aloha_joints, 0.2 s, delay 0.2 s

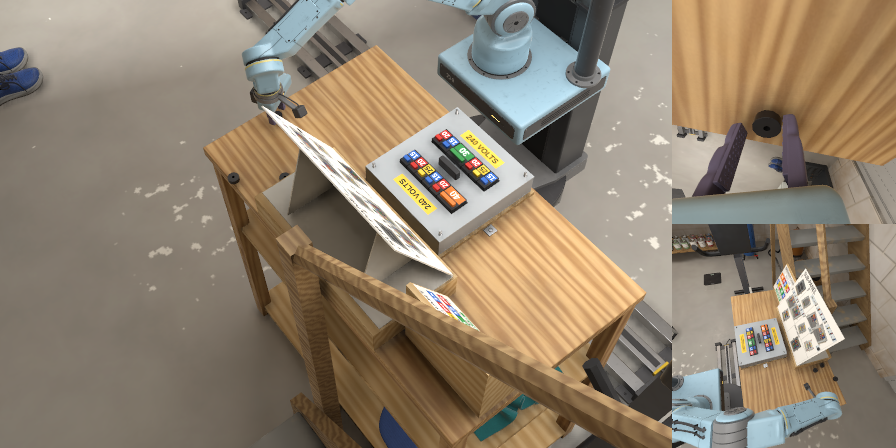R joints 19 50 15 71 -33 72 36, 679 -130 22, 0 0 -100, 86 51 0, 40. Torso joints 452. Base. Camera 1253 1090 1613, -27 -47 -84, -81 59 -6
[0.340, 0.867, 0.257, 1.234, -0.572, 1.252, 0.627, 0.55, 0.452, 0.000, 0.000, 0.000]

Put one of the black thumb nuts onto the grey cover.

[0.346, 0.868, 0.257, 1.254, -0.565, 1.228, 0.635, 0.55, 0.452, 0.000, 0.000, 0.000]
